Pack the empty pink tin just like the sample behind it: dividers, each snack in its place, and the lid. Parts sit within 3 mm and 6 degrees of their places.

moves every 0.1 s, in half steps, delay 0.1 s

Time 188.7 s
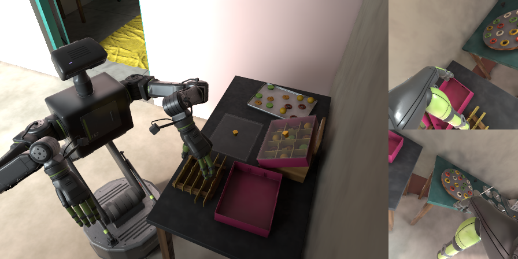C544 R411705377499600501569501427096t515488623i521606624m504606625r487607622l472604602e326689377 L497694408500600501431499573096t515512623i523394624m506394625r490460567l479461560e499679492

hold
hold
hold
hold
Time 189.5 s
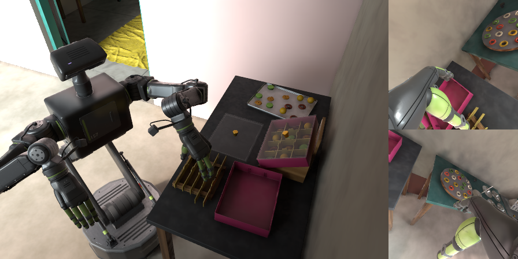C544 R411705377499600501569501427096t515488623i521606624m504606625r487607622l472604602e326689377 L497694408500600501431499573096t515512623i523394624m506394625r490460567l479461560e499679492

L501504507t500491501i501512501m500509500
L501512512499498498500t500488501i501515501m500512500
L504518515499496498500t500487501i500513500m500512500
L506522518497494500500t500488500i500511500m500512500
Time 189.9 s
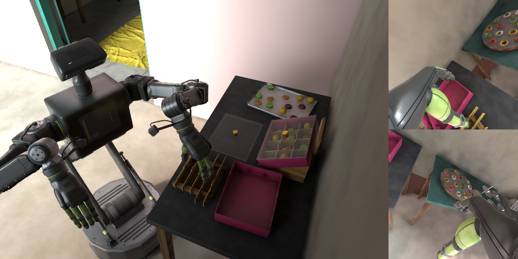C544 R411705377499600500569501427096t515488623i521606624m504606625r487607622l472604602e326689377 L498695409500600501431500572086t515504624i524405626m506402625r490460567l479461560e500680493

L507528522497492500500t500487500i500512500m500512500
L508532524499492498500t500488500i500512500m500512500
L508538527500490500500t500488500i500512500m500512500
L508540527500490500500t500489500i500512500m500512500
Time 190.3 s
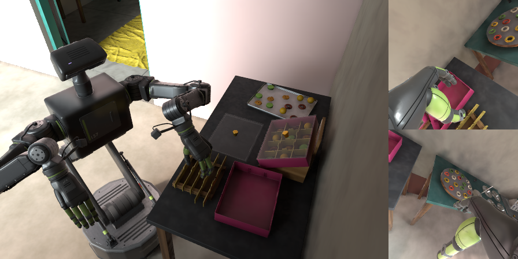C544 R411705377499600500569501427096t515488623i521606624m504606625r487607622l472604602e326689377 L499703414501600500427501568053t515488624i524422625m506418625r490460567l479461560e503686498

L510536525499490498500t500491500i500512500m500512500
L508530524499492498500t500491500i500511500m500512500
L506526521498494497500t500490500i500506500m500511500
L504524518495494497500t500490500i500504500m500505500
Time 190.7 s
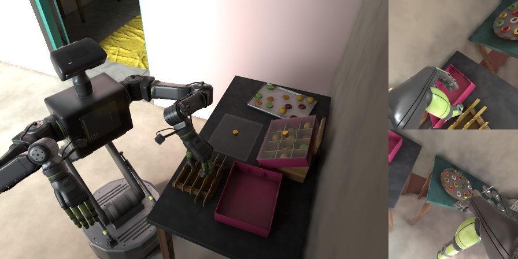C544 R411705377499600500569501427096t515488623i521606624m504606625r487607622l472604602e326689377 L501710418502600499422502563029t515477625i524435626m506432626r490460567l479461560e505689502

L504524518496494498500t500496500m500503500
L505526519499494498500
L507530522499492498500t500494498i499504499m500505498r500500498l500500499
L508534524500492500500t500498500i500500499m500501500r500500499l500501500e506514521
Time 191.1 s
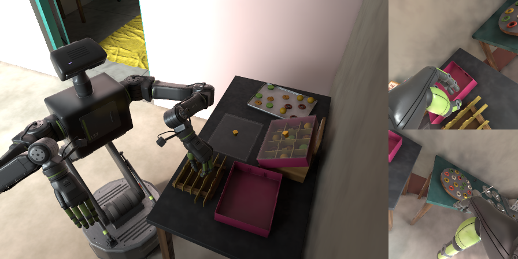C544 R411705377499600500569501427096t515488623i521606624m504606625r487607622l472604602e326689377 L502716422505600497420506559017t515470625i524439626m506438626r490460567l479461560e507693506

L511538527500490500500i500499500l500501500e507514525
L509542528500490500500l500500501
L509546531500490500500
L511544530499490498500
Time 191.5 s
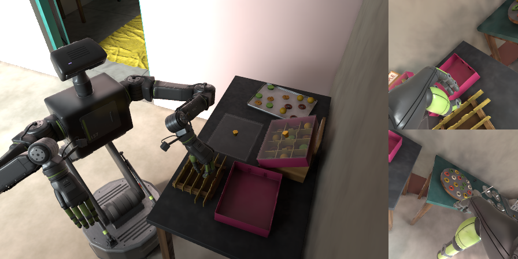C544 R411705377499600500569501427096t515488623i521606624m504606625r487607622l472604602e326689377 L504725427505600497416506553014t515468624i524439625m506439625r490460566l479462560e508697511

L509546528500488500500
L509544528500488500500
L508540524500490500500
L507538522500492500500
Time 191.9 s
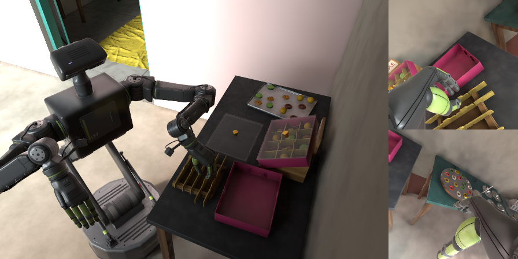C544 R411705377499600500569501427096t515488623i521606624m504606625r487607622l472604602e326689377 L507736434506600497411507545014t515468625i524438625m506439625r490460566l478461560e509704517

L505534519500494500500
L504528515500496500500
L503522510e499502506
L502518506500498500500
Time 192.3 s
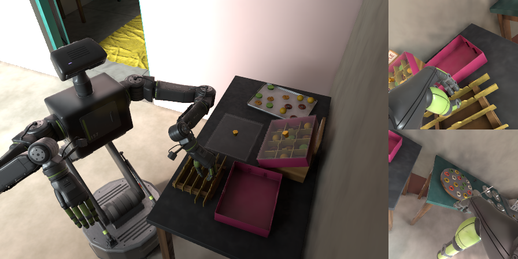C544 R411705377499600500569501427096t515488623i521606624m504606625r487607622l472604602e326689377 L508743437506600497409507541014t515468625i524438625m506439625r490460566l478461560e509706520

L500514503
L498508501
L498504501
hold
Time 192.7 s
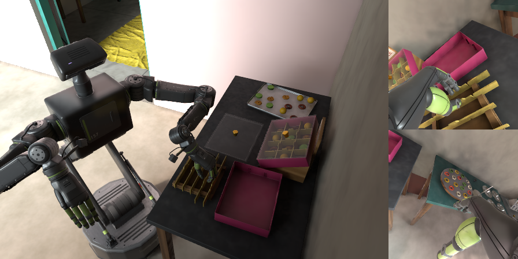C544 R411705377499600500569501427096t515488623i521606624m504606625r487607622l472604602e326689377 L508747437506600497409507540014t515468625i524438625m506439625r490460566l478461560e509707521

hold
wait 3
L500496503
L498494504
hold
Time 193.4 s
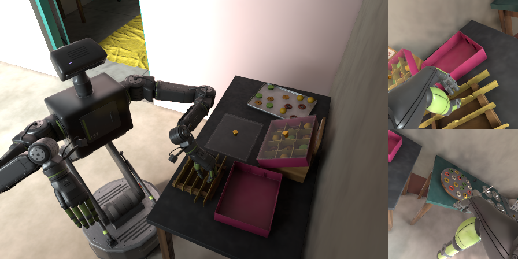C544 R411705377499600500569501427096t515488623i521606624m504606625r487607622l472604602e326689377 L508747438506600497409507541014t515468625i524438625m506439625r490460566l478461560e509707521

hold
hold
L495504507
L489508511500502500500
L490514510
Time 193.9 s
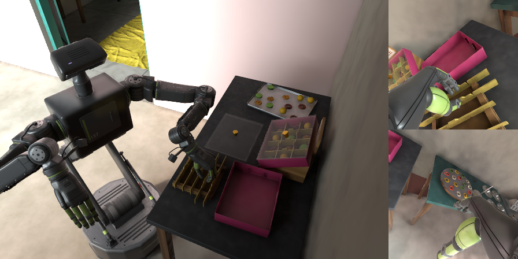C544 R411705377499600500569501427096t515488623i521606624m504606625r487607622l472604602e326689377 L507748439506600497409507541014t515468625i524438625m506439625r490460566l478461560e509707522

L497518505
L500518503
L500516503
hold
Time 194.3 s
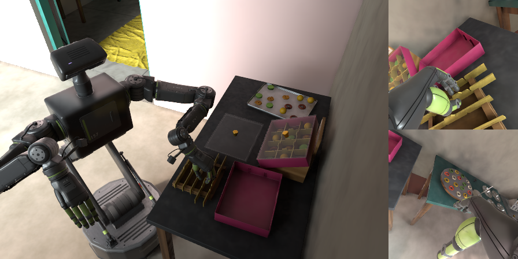C544 R411705377499600500569501427096t515488623i521606624m504606625r487607622l472604602e326689377 L506752439506600497409507541014t515468625i524438625m506439625r490460566l478461560e509709522

hold
hold
Lt500494500i500505500m500505500
hold
Lt500494500i500505500m500506500
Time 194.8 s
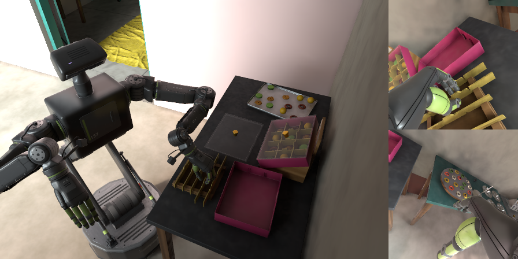C544 R411705377499600500569501427096t515488623i521606624m504606625r487607622l472604602e326689377 L506752439506600497409507541007t515464625i524442626m506443626r490460566l478461560e509710522

Lt500495500i500506500m500506500
Lt500495500i500505500m500506500
Lt500497499m500502499
L498500501t500494498i499502499m500503498l500500499
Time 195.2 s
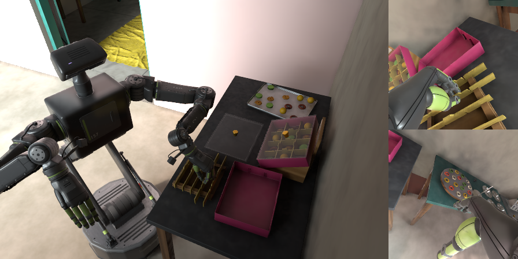C544 R411705377499600500569501427096t515488623i521606624m504606625r487607622l472604602e326689377 L506752439506600497409507541000t515461625i524446626m506446626r490460566l478461560e509710522

L498500501t501490496i499504498m500505497r500500497l501500497
Lt501487495i498505497m500506496
Lt501488496r500500497l501499497
Lt501488496i499506498m499507497r500500497l501499497
hold
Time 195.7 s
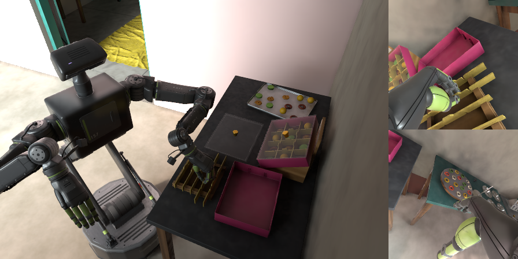C544 R411705377499600500569501427096t515488623i521606624m504606625r487607622l472604602e326689377 L506752439506600497409507541000t515459624i523446625m507446625r490460563l479461557e509710522

Lr500500497l500500498
Lr500499497l500500498
hold
L500490503r500499498l500499498
